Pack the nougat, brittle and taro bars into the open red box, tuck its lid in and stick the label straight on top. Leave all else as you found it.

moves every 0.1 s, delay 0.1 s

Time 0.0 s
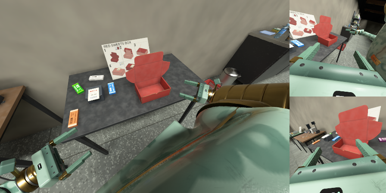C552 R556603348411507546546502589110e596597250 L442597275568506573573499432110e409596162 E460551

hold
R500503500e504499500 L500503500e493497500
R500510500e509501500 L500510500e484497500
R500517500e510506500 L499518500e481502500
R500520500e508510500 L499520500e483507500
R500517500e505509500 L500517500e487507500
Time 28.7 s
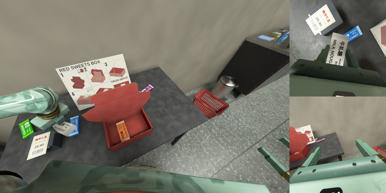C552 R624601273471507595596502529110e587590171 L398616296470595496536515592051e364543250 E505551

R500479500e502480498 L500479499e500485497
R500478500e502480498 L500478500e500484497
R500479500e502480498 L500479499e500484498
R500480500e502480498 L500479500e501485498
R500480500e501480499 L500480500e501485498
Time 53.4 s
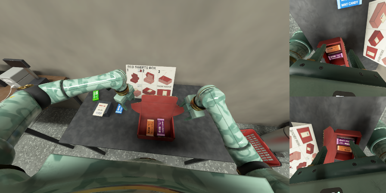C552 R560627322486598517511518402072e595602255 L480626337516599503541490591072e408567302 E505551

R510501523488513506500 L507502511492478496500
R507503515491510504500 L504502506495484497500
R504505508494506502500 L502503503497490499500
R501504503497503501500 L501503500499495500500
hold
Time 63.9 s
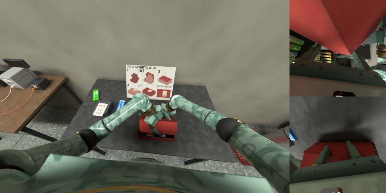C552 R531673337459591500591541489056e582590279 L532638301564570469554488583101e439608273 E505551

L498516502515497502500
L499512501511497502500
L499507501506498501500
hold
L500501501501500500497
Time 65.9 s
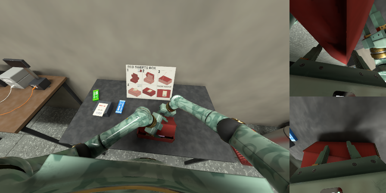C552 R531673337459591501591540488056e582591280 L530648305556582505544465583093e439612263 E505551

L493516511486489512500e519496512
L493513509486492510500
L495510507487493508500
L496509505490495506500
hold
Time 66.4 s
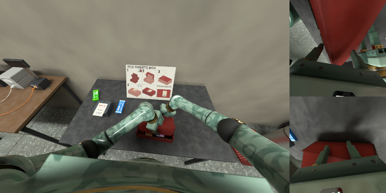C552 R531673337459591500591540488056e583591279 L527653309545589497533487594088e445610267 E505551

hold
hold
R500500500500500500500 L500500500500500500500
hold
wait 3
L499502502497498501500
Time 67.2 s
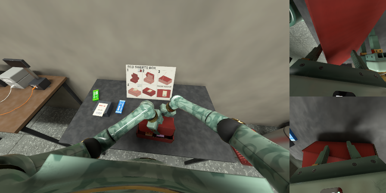C552 R531673337459591500591541488056e582591279 L527653309544590496532489594088e446610267 E505551

L498505503496496501500
L497509500498497501500
L497513496502498500500
L497513494505499500500
L497511494505500500500
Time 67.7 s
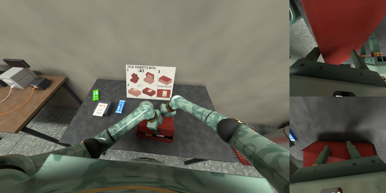C552 R531673337459591500591541488056e582591279 L527656309545589498528488595089e445611265 E505551

L498508496503500501500
hold
hold
hold
L498502493494501501521
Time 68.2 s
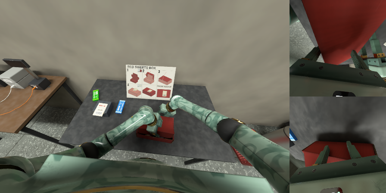C552 R531673337459591500591541489056e582591279 L527658308545589503528483594089e444612263 E505551

L497501488490501502500
L499503489488498502500
L503505493488495502500
L502509495488496503500
L501508497488498503500
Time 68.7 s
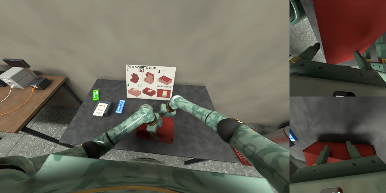C552 R531673337459591500591541489056e583591279 L526659305543590490525499597110e447611265 E505551

L501508499489499502500
L500508500490500502500
L500505500
L500502500497500501500
hold
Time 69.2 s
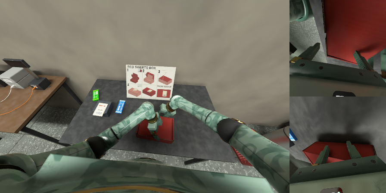C552 R531673337459591500591541489056e582591279 L527661305541589478524513596110e450609269 E505551

hold
R502494503 L498494498
R505487506 L496486498500500500500
R507481507 L491486499504499499500
R507477504502500499500 L485492500508498497500
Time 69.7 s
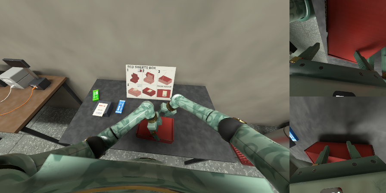C552 R532670338459591500591540488056e585589280 L525657304541589479523512596110e447610267 E505551

R510474499504501498500 L474496503513497496500e469509478
R512473493507502498500 L464496505517497495500e459509471
R514472486508503497500 L454496506521496495500e448506464
R514472480509503497500 L446495507524495495500e441500459
R512475477509503497500 L441494508525495495500e438493456
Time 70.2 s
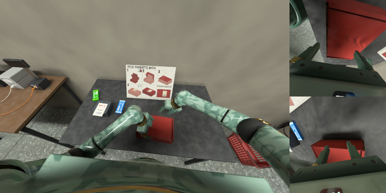C552 R539656335464593512592537489056e603583273 L507655307548587508517482597110e423613252 E505551

R509479474508503497500 L438495509525496495500e439485457
R507484476507502497500 L437496510524497495500e442478459
R506487479507502497500 L437497511524497496500
R505490483505502498500 L437499512523498497500
R504492488504501499500 L437501513521499497500
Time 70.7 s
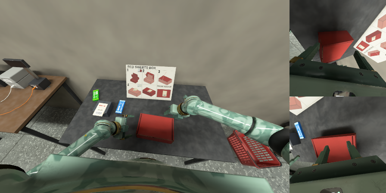C552 R543646323470591527594534490056e615580263 L474653313552571547507441581110e394601233 E505551

R503496494 L437503515519500497500
L437505515517501498500
L437506515515502498500
L438506515514502498500
L437505516513502498500
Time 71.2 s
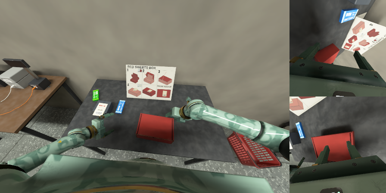C552 R544645321471591529594533491056e616580262 L441655320556551566506419558110e376581239 E505551

L439504514512503498500
L445504512511504498500
L452504511510504498500
L461503510508503498500
L469503508506502499500
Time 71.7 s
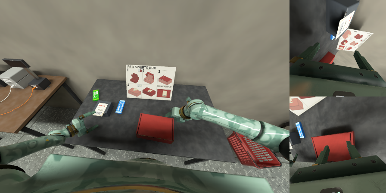C552 R544645321471591529594533491056e616580262 L412658327562534571506408540110e375579248 E505551

L481503507504502500500
L490502507503501500500
hold
hold
hold
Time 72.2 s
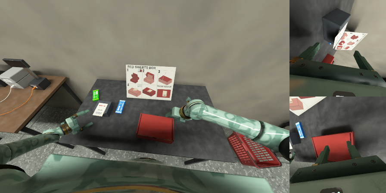C552 R544645321471591529594533491056e616580262 L405659330564530571506406534110e378583250 E505551

L500500500
hold
L501500501500500500460
L504502505500500500460
L507505509501501499460
L510507513501501499462
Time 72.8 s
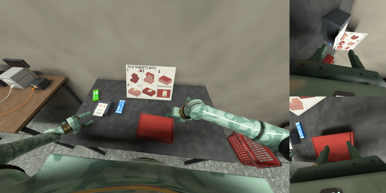C552 R544645321471591529594533491056e616580262 L406660332564529571506406533068e380585252 E505551

L513507515500500500500
L511505513
L509503510
L505502505
hold
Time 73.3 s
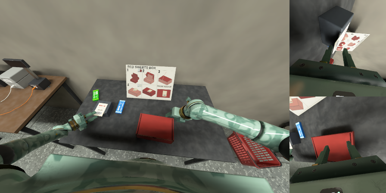C552 R544645321471591529594533491056e616580262 L411662338564529571505406533034e384588256 E505551

L500500500
hold
L500499500500500500466
R499500500
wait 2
R499499500 L500499499
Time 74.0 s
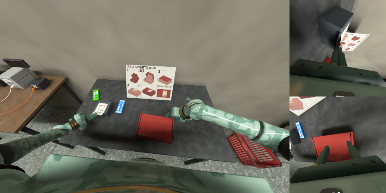C552 R544645321471591529594533491056e616580262 L411662338564529571505406534000e384588256 E505551

R495500500 L499490497
R489501501 L499480494
R484502502 L499474491
R481502503 L500474491
R478502503 L507481492
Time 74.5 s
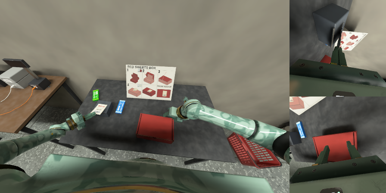C552 R539645322471591529594533491056e612583265 L411654336564529571506406534000e376580251 E505551

R477502504 L515488493502501499500
R479502504 L525492492e497497494
R482502503 L533494490502500499500e499500492
R486501502 L543493488503500499500
R489501501 L551492485503500499500
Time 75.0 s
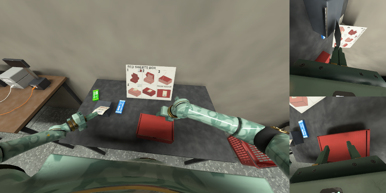C552 R528647324471591529594533491056e604586270 L423649331564527572505405531000e375579246 E505551

R494500500 L558491484503500499500
L561490483503501500500
L562490482503501500500
R500500500 L563491482503500499500
L562492483503500499500
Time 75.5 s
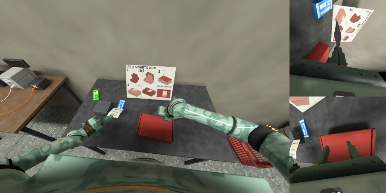C552 R526647324471591529594533491056e602587271 L454644323565523572505404526000e384592234 E505551

L562493483503501499500
L562497482503501499500
L563502482503500499500
L562505482503500500500
L560508482503501500500
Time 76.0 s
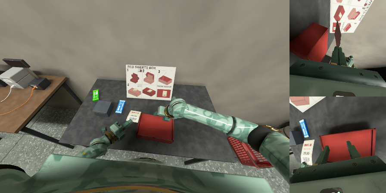C552 R526647324471591529594533491056e602587271 L487643314565518574503402521000e409608221 E505551

L554509483
L547508485502501499500
L539507487
L531506490501500500500
L520507493
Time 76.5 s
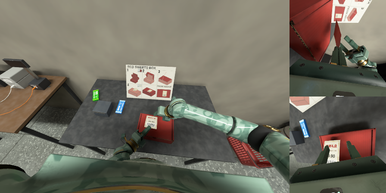C552 R525647324471591529594533491056e602587271 L512648306566515573503402517000e430613216 E505551

L510507496
L504505499e500501505
L501502500500501500500e497501505
Le497500502
hold
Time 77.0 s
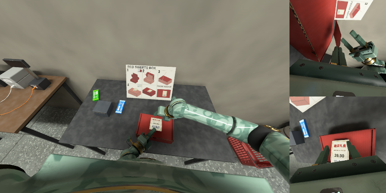C552 R526647324471591529594533491056e602587271 L517650304566515573503402517000e432614217 E505551

R499500500 L500500499
R492505502 L500504500
R484511504 L500509502
R479518505 L500514502
R479522505 L500517502
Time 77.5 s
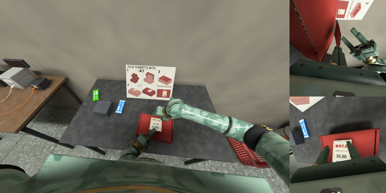C552 R521651325471591529594533491056e597589273 L517653305567515573503402517000e432614220 E505551

R483523503 L500516500
R489521501 L500513500
R494518500 L500508499
R498515500
R500509500 L501500500
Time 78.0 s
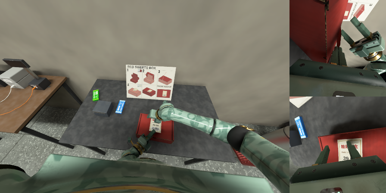C552 R515661327471591529594533491056e589594273 L517660305567515573503402517000e433615223 E505551

hold
L501500500500500500500
hold
hold
hold
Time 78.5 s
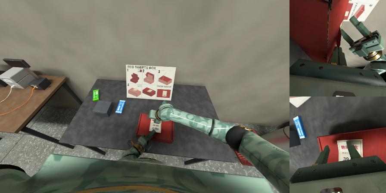C552 R515662327472591530594532491055e589594273 L517660305566515574503402517000e434615223 E505551

R499506500 L500499500500500500513
R499504500 L499499499
L494497493
L488496488
L481493487
